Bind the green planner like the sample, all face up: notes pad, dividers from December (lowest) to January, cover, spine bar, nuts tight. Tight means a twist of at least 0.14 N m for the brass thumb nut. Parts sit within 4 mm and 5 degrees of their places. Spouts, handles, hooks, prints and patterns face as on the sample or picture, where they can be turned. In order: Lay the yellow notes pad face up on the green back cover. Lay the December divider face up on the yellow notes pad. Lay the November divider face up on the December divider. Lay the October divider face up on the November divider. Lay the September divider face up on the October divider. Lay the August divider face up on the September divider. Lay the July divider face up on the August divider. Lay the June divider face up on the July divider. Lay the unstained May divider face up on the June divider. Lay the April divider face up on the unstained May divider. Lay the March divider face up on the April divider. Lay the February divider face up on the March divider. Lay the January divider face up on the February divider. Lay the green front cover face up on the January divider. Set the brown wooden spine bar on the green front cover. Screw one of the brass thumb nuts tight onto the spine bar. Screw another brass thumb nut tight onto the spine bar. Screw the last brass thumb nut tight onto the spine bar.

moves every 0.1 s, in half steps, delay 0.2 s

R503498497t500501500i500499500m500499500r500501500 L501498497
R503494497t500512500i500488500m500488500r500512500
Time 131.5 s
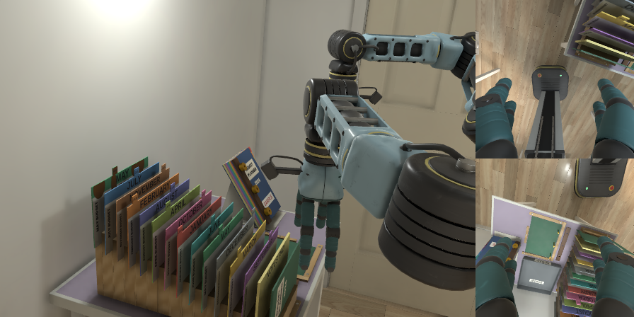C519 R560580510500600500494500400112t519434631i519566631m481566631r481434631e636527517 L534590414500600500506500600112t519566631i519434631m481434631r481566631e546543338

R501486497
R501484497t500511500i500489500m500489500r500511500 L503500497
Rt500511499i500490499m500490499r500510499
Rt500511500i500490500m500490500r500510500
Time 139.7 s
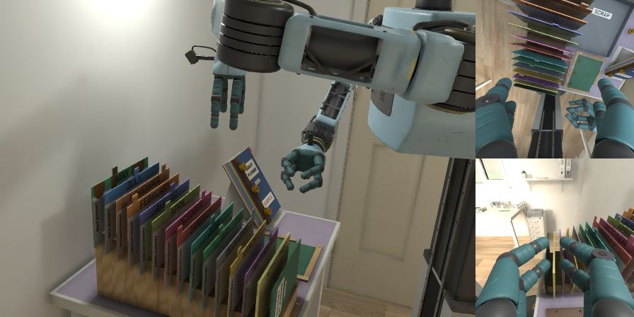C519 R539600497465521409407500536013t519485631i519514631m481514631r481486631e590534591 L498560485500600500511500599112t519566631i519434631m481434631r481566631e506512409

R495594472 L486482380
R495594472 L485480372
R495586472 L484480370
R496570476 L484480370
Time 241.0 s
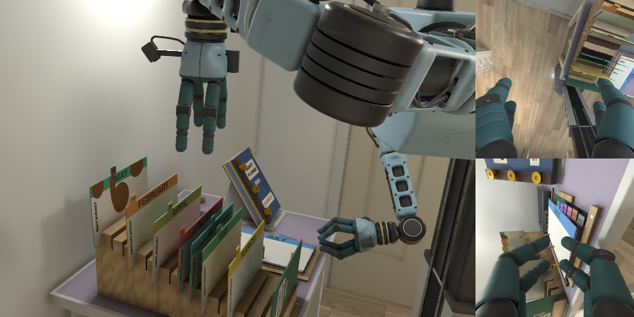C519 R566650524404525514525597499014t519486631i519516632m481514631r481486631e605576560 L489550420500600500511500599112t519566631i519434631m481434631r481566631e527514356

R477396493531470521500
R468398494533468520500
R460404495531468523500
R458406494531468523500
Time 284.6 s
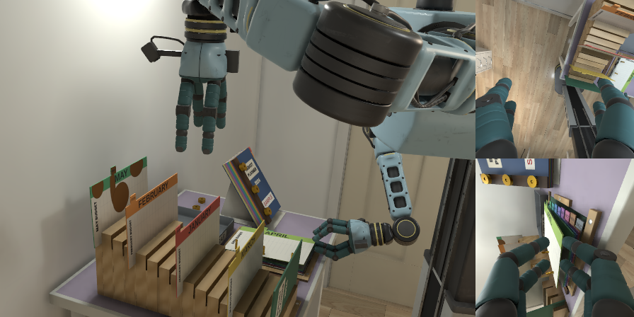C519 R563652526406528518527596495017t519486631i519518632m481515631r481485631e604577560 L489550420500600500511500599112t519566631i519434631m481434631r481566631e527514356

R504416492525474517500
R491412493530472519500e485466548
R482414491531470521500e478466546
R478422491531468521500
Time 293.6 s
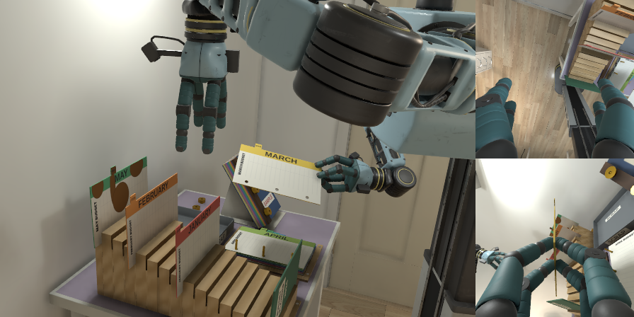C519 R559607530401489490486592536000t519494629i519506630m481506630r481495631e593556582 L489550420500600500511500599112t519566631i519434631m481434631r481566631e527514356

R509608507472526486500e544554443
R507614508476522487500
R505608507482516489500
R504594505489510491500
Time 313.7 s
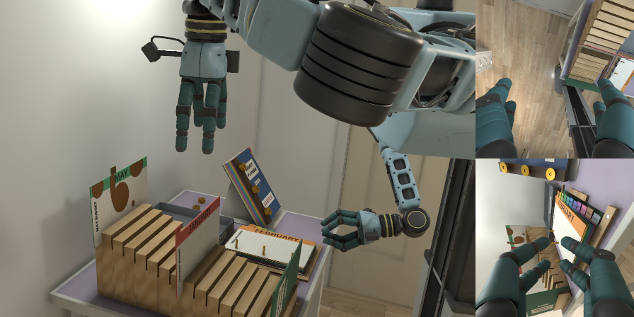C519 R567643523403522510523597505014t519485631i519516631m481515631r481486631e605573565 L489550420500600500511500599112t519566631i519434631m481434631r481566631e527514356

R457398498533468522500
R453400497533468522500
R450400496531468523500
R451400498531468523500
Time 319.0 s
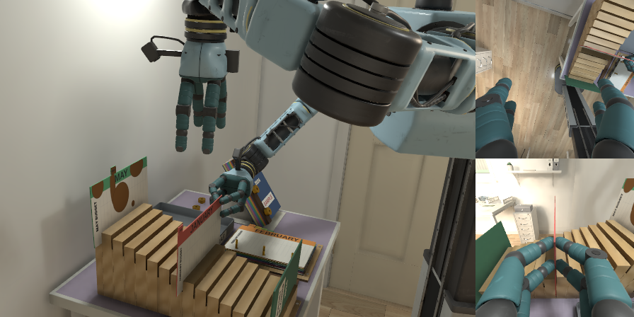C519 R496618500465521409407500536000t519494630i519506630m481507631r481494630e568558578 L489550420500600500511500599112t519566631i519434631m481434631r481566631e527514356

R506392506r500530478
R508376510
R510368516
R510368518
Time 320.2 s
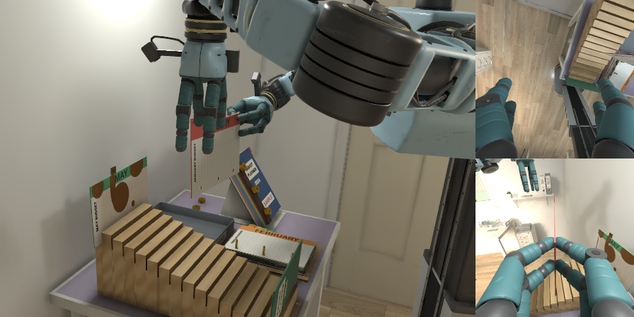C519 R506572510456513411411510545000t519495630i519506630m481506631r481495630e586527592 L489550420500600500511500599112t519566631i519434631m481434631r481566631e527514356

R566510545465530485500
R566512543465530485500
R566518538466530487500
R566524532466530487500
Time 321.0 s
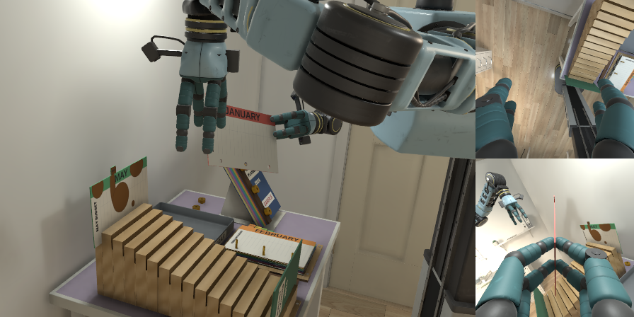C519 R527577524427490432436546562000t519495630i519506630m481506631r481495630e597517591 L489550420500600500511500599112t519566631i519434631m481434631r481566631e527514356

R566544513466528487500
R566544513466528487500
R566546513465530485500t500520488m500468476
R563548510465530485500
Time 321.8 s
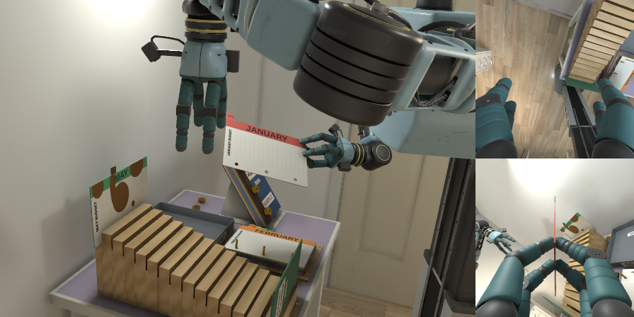C519 R548593531406485469470579553000t519495630i519506630m481506630r481495630e594535590 L489550420500600500511500599112t519566631i519434631m481434631r481566631e527514356

R541572490465530485500
R537574489466530487500
R535578492466530487500e522578452
R530588494466528487500e539570448
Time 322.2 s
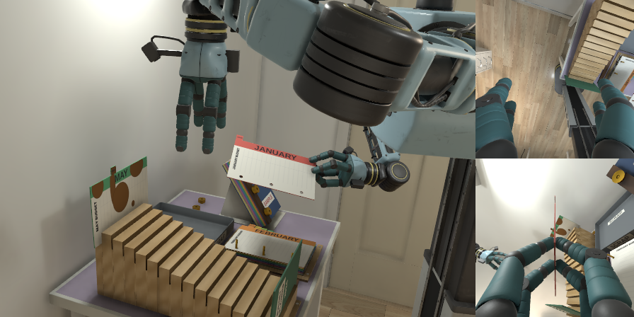C519 R555605531401489489485591539000t519495630i519506630m481506630r481495630e593551585 L489550420500600500511500599112t519566631i519434631m481434631r481566631e527514356

R523602498468528486500e552562444
R518610502469526485500e553556439
R513616506475522488500e541556435
R506610506482516489500e523552437
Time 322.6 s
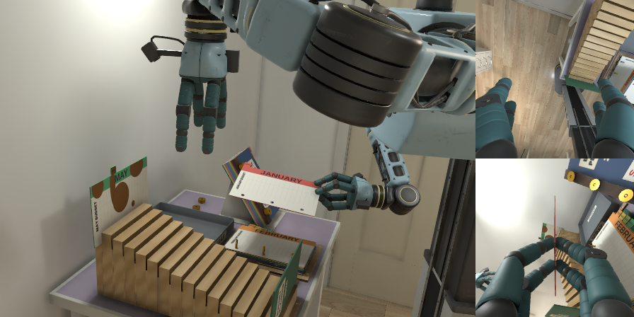C519 R560621531400496507497598522000t519495630i519506630m481506630r481495630e598564576 L489550420500600500511500599112t519566631i519434631m481434631r481566631e527514356

R504594505489510491500e507546442
R501570502494506494500
R500548500
R500528500
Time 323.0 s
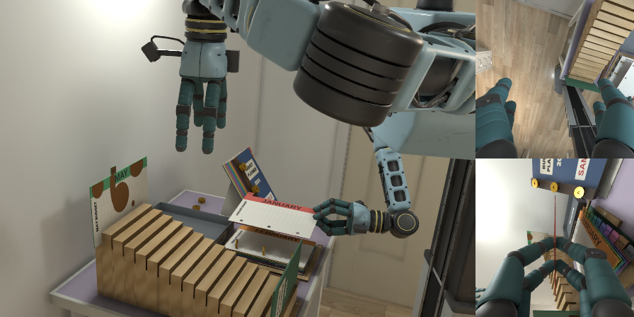C519 R561639532401502516504599511000t519495630i519506630m481506630r481495630e603574564 L489550420500600500511500599112t519566631i519434631m481434631r481566631e527514357

R502512499
hold
hold
hold
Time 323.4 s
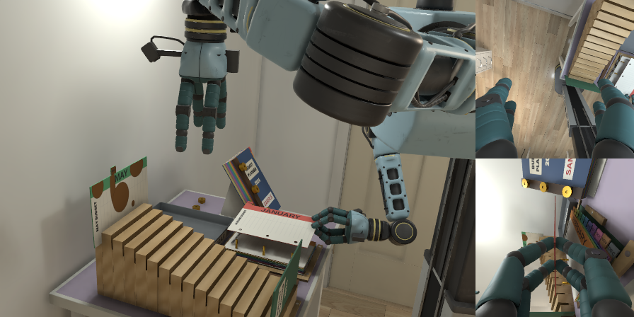C519 R561644532401503517505599511000t519495630i519506630m481506630r481495630e603577560 L489550420500600500511500599112t519566631i519434631m481434631r481566631e527514356

R501500496
R499502490
R493506481
R491510475
R491512475
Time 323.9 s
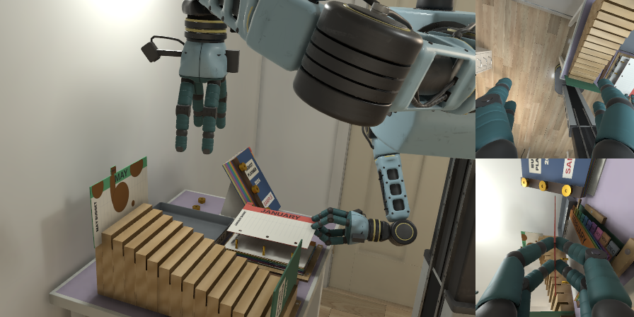C519 R560644531401503517505599511000t519495630i519506630m481506630r481495630e603577560 L489550420500600500511500599112t519566631i519434631m481434631r481566631e527514356

R494512483
R497514491
R499514498t500519489
R502516499
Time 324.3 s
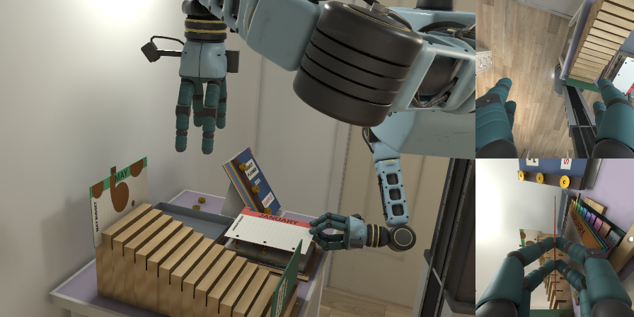C519 R559646527401503517505599511000t519495630i519506630m481506630r481495630e603579556 L489550420500600500511500599112t519566631i519434631m481434631r481566631e527514356

R503516501497500499500
R503516501490500495500
R503514501483502489500
R501510502479502477500
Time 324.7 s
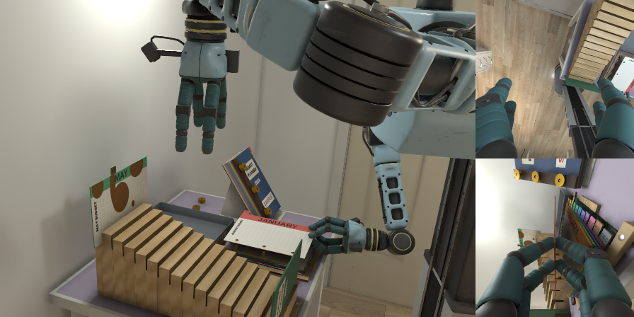C519 R559649527401504516505599510000t519495630i519506630m481506630r481495630e602580554 L489550420500600500511500599112t519566631i519434631m481434631r481566631e527514356

R500506500479502469500
R501502502485500469500
R502500499490500476500
R502498499
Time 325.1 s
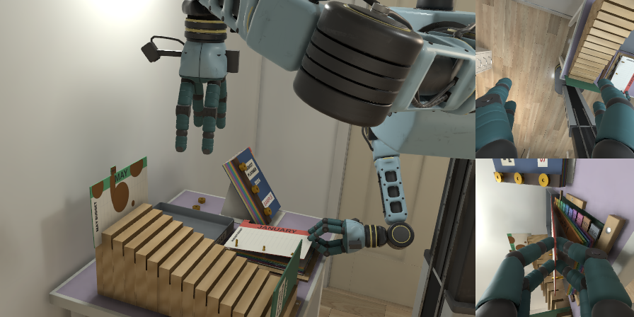C519 R558651527403519517519598498000t519495630i519506630m481506631r481495630e603578558 L489550420500600500511500599112t519566631i519434631m481434631r481566631e527514356

hold
R502498499499500498500
hold
hold
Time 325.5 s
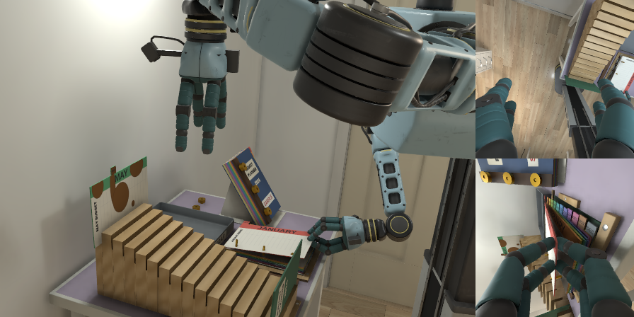C519 R558651527405527516527596495000t519495630i519506630m481506631r481495630e603575563 L489550420500600500511500599112t519566631i519434631m481434631r481566631e527514356

Rt500514492i500475484m500474483r500524484
Rt500505498i500491496m500491496r500509496
Rt500499500i500501500m500501500r500499500
Rt500497500i500503500m500503500r500497500
Rt500495500i500504500m500504500r500495500
Rt500493500i500506499m500506499r500493500
Rt500494501i500505500m500505500
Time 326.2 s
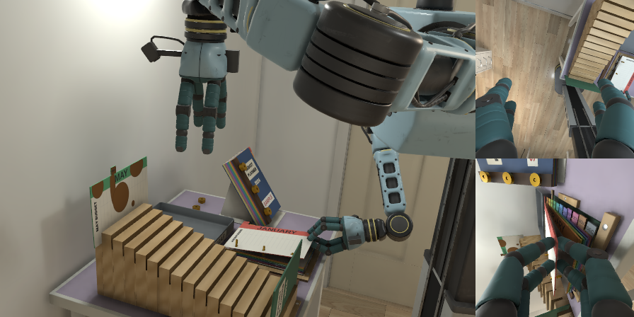C519 R559651527405528516527596495000t519493630i519509631m481509631r481493630e603575563 L489550420500600500511500599112t519566631i519434631m481434631r481566631e527514356

R503500501i500503500r500496501
hold
hold
hold
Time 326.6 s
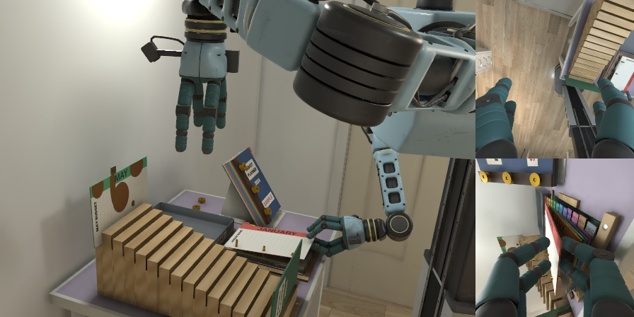C519 R559651527405528516527596495013t519486631i519515631m481514631r481486631e603575563 L489550420500600500511500599112t519566631i519434631m481434631r481566631e527514356

R506500498
R511498496
R520498491
R530496488e504504494
R537490485503498501500
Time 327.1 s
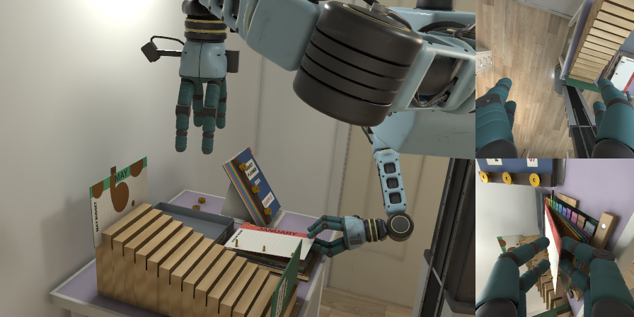C519 R559651527405528516527596495013t519486631i519515631m481514631r481486631e603575563 L489550420500600500511500599112t519566631i519434631m481434631r481566631e527514356

R539482484505494502500
R531464487511488507500
R521446488517484511500
R509432489524478515500
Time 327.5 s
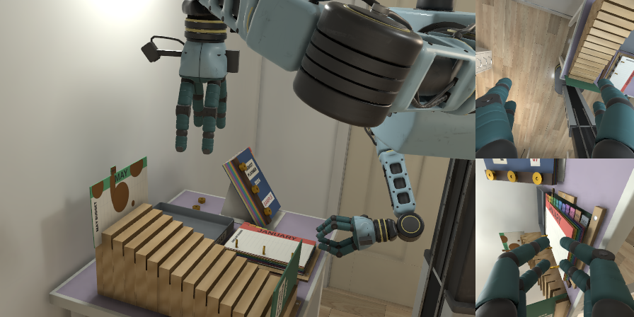C519 R565649524405527514527596497013t519486631i519515631m481514631r481486631e604575562 L489550420500600500511500599112t519566631i519434631m481434631r481566631e527514356

R500428487527472518500
R493434486531468521500
R488442485531468523500
R485452482533468522500
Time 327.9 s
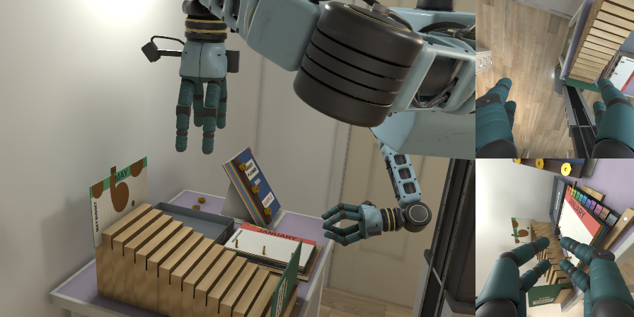C519 R566638522402518504518597513013t519486631i519515631m481514631r481486631e605571566 L489550420500600500511500599112t519566631i519434631m481434631r481566631e527514356

R483458483533468522500
R483460481533468520500
R483460483531468521500e475480526
R485460482531468521500
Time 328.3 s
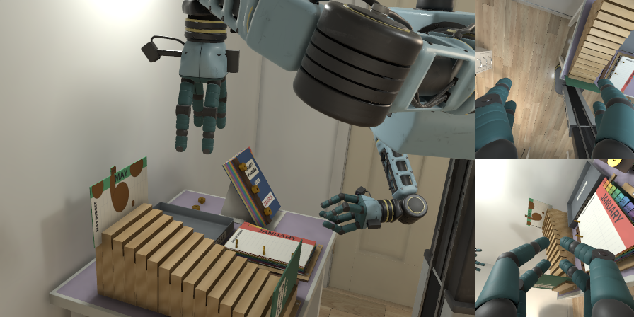C519 R564629519401506488502594534013t519486631i519515631m481514631r481486631e603568571 L489550420500600500511500599112t519566631i519434631m481434631r481566631e527514356

R483462483531468521500
R483460483533468520500
R483460483533468520500
R485460480533468520500
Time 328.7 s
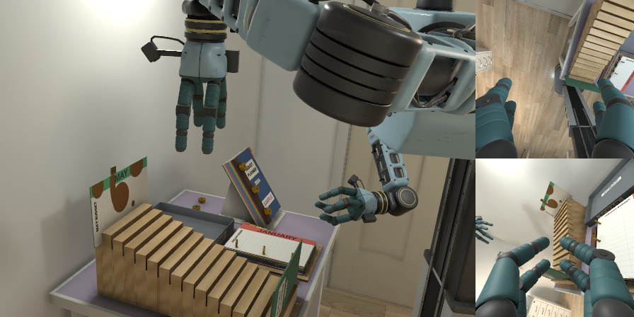C519 R561623515405499470483585550013t519486631i519515631m481514631r481486631e599564576 L489550420500600500511500599112t519566631i519434631m481434631r481566631e527514356

R485462480531468521500
R484468478531468521500
R483476476531468521500
R482486472533468520500
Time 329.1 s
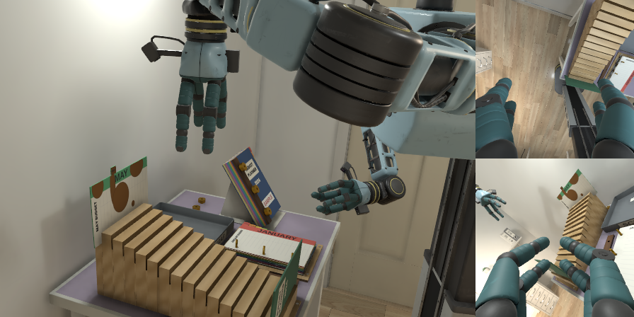C519 R558616511412496452464571560013t519486631i519515631m481514631r481486631e596557581 L489550420500600500511500599112t519566631i519434631m481434631r481566631e527514356

R481494471533468520500
R480498467532468519500
R480500467530468519500
R480502467530468519500
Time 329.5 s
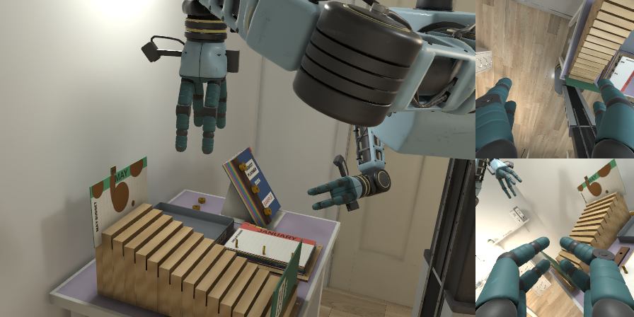C519 R554614506424497435444554563013t519486631i519515631m481514631r481486631e593552584 L489550420500600500511500599112t519566631i519434631m481434631r481566631e527514356

R482502466533468520500
R482502466533470520500
R479500465533470520500
R480500467532468519500
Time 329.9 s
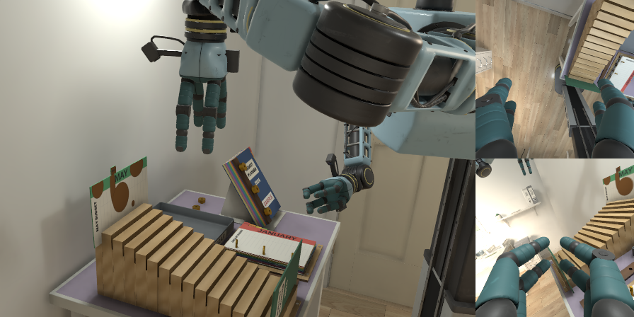C519 R551614500437502422427535559013t519486631i519515631m481514631r481486631e591550585 L489550420500600500511500599112t519566631i519434631m481434631r481566631e527514356

R479500465532468519500
R482504466532470519500
R482508466529472517500
R486522471524476515500
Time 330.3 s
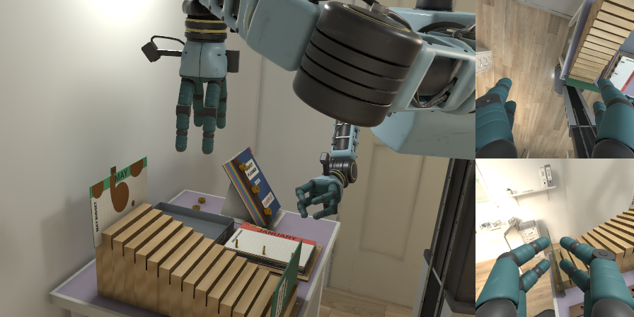C519 R548614494452511413414515549013t519486631i519515631m481514631r481486631e588548586 L489550420500600500511500599112t519566631i519434631m481434631r481566631e527514356

R487536475518482511500
R491550480511490507500
R493556481505494502500
R496556482
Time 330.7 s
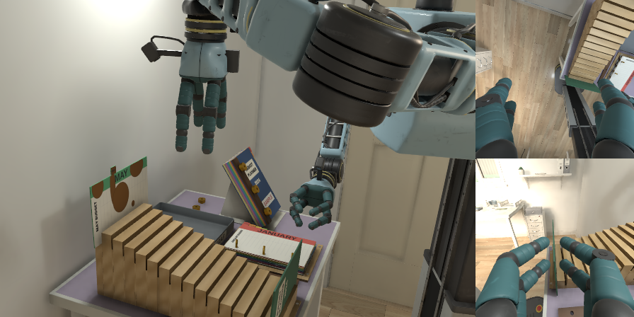C519 R545619489463520409408501538013t519486631i519515631m481514631r481486631e584550586 L489550420500600500511500599112t519566631i519434631m481434631r481566631e527514356

R496550482
R495542480
R493536481
R495532480
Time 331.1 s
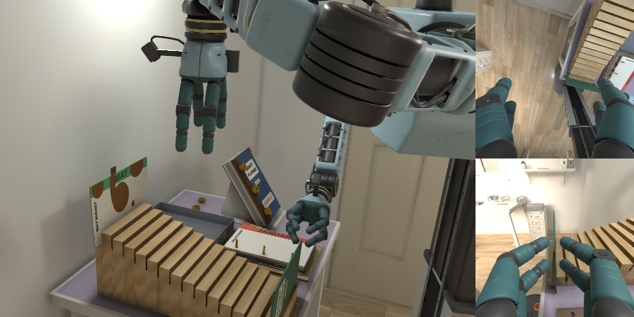C519 R544628486464520409407500536013t519486631i519515631m481514631r481486631e581557581 L489550420500600500511500599112t519566631i519434631m481434631r481566631e527514356

R497526484
R498520488
R499512492
R501506496
